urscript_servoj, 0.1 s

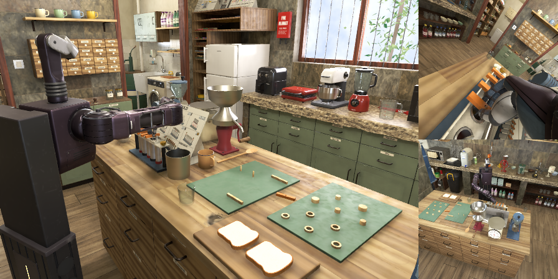R joints 87 17 -92 64 113 -54 -31, 575 52 1060, -9 6 -99, 31 95 3, 10, tips 14 27 104, 20 50 105, 5 49 105, -9 36 47, -18 35 43. Torso joints 754. Base. Camera -548 -911 1537, 83 46 -33, 48 -88 -1
servoj([1.5229, 0.3003, -1.6041, 1.1254, 1.9720, -0.9467, -0.5421])
rq_move(224)
set_thumb([0.014, 0.027, 0.104])
set_index([0.020, 0.050, 0.105])
set_middle([0.005, 0.049, 0.105])
set_ring([-0.009, 0.036, 0.047])
set_little([-0.018, 0.035, 0.043])
set_torso([0.754])
set_base([0.000, 0.000, 0.0000])

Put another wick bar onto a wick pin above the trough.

servoj([1.5204, 0.3001, -1.6107, 1.1308, 1.9601, -0.9368, -0.5386])
rq_move(255)
set_thumb([0.014, 0.036, 0.101])
set_index([0.019, 0.045, 0.104])
set_middle([0.005, 0.044, 0.103])
set_ring([-0.009, 0.036, 0.046])
set_base([0.000, 0.000, 0.0002])
